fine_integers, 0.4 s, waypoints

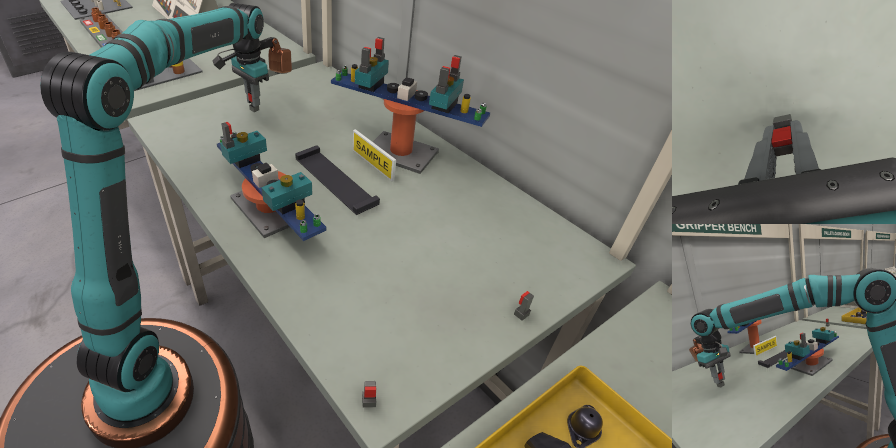R 582 490 65, 0 0 -100, -29 96 0, 17. Base. Camera 221 -806 787, 32 67 -67, 90 -44 0
58213,49034,6460,4568,-31056,-19,1742,0,0,0

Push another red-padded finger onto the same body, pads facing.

54923,37733,17753,3640,-31137,45,43,3,3,1
